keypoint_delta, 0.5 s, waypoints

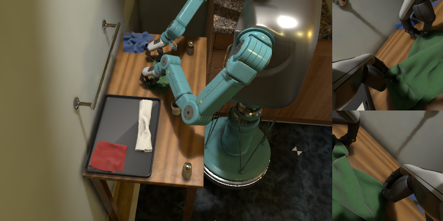R -58 1091 1139, 0 100 0, -99 0 13, 6, tips 16 40 121, 21 58 123, 4 63 124. L -74 1088 964, -1 100 0, 92 1 -38, 2, tips 17 -43 120, 21 -58 123, 4 -63 123. Base. Camera 1107, 0 81 59, 100 0 0

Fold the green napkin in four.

R500500500494500501506500499t501511497i499491499m500494499 L500500500496500502504500498t501492499i499508499m500507500 B500500500
